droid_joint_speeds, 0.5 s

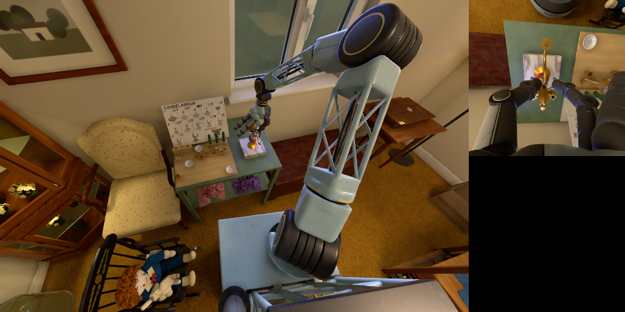R joints 32 43 39 103 -29 50 -78, 699 -31 1019, -9 6 -99, -14 99 7, 19, tips 0 -22 176, 30 122 159, 0 20 178, -30 123 158. Torso joints 600. Base. Head -7 54. Camera 12 194 1741, 58 -7 -81, -13 -99 0

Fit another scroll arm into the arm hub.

[-0.25, 0.09, 0.15, -0.05, -0.18, 0.08, -0.22, 0.85, 0.000, 0.000, 0.000, 0.000, 0.000, 0.000, 0.000, 0.000, 0.000, 0.000, 0.002, -0.002, 0.001, 0.000, 0.000, 0.000, 0.00, 0.00]
